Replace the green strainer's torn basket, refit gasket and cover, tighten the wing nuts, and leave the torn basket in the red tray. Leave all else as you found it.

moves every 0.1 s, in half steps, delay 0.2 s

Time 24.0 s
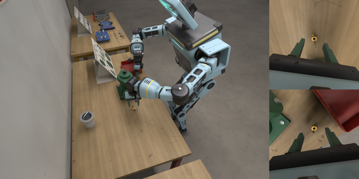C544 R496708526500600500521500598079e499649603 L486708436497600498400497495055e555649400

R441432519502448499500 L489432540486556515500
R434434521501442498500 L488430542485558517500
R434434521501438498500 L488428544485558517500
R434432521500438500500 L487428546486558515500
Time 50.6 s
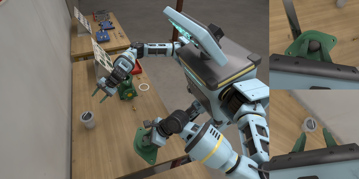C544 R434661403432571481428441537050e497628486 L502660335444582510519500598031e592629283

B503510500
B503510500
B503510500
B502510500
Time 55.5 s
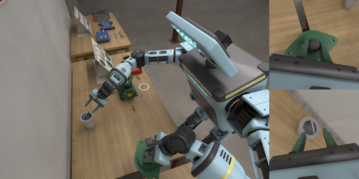C544 R417683405432571481428441537050e499640478 L503659319444582510518500598031e593629266

hold
R490516493500500500480
R478534483
R468544482
R462542487
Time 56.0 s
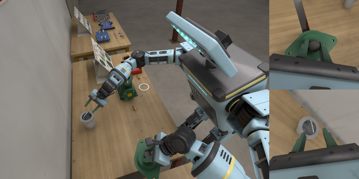C544 R416686403432571481428441537038e498642475 L503659319444582510518500598031e593629266

R471532492
R483518495
R492506500
hold
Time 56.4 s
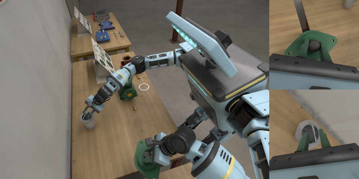C544 R409694401432571481428441537030e499645467 L503660318444582510518500598031e593629266

hold
R502498501500500500470
R500498500
hold
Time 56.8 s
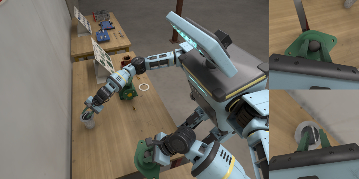C544 R408694401432571481428441537029e499646466 L503659319444582510518500598031e593629266

R500500500
hold
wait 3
R502476501
R507450498
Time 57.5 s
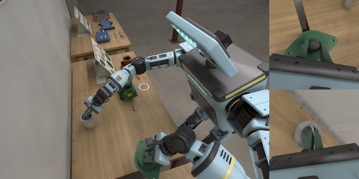C544 R408694400432571481428441537005e499646466 L503659319444582510518500598031e593629266

R527426487500492500500
R552424477500484500500
R571426470500478500500
R581436463500474500500e501464540
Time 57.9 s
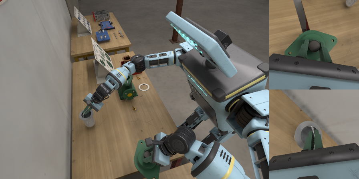C544 R412683398433571478426441534005e498640471 L503659318444582510518500598031e593629266

R586440460500474500500
R588440461500472500500
R588442461500472500500
R588442461500472500500
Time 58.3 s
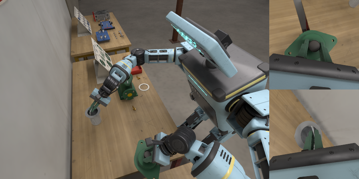C544 R430670391438571466422441519005e498633479 L503659318444582510518500598031e593629266

R588440461500472500500
R588440461500472500500
R588438461500474500500
R590440461500474500500
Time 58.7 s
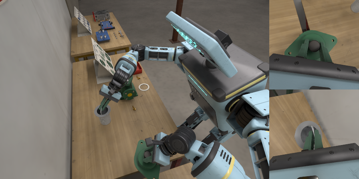C544 R449657382446571454420441503005e499627481 L503659318444582510518500598031e593629266

R588442463498472499500e502466492
R583446465500474500500
R566456471500480500500
R545470480500486500500
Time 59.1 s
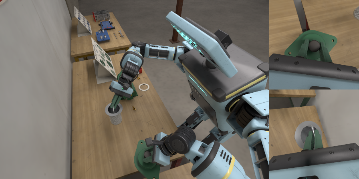C544 R467644374457571444420441487005e499620479 L503659318444582510518500598031e593629266

R523484492
R507492498
hold
hold
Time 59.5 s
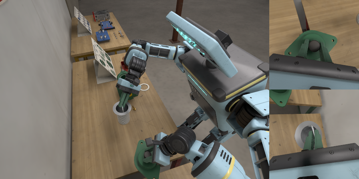C544 R476639370461571441422441480005e499618477 L503660318444582510518500598031e593629266

hold
B500498500
B499496500
B498493500
B497489500
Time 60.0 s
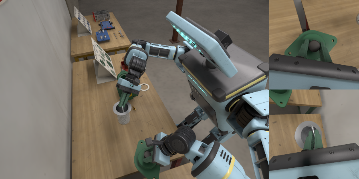C544 R476639370461571441422441480005e499618478 L503660319444582510518500598031e593629267

B496486500
B496483500
B495480499
B494478499
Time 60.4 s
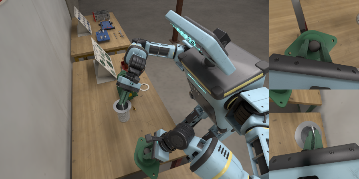C544 R475639376461571441422441480005e499618484 L502659324444582510518500598031e593629273

B494476500
R503498503 B493473500
B493471500
B492469499
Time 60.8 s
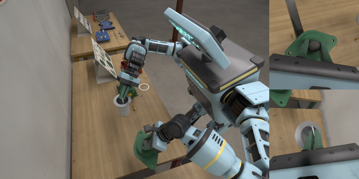C544 R475639386461571441422441480005e499618495 L502659335444582510519500598031e592629284

B491467499
B491465500
B491464500
B491463500
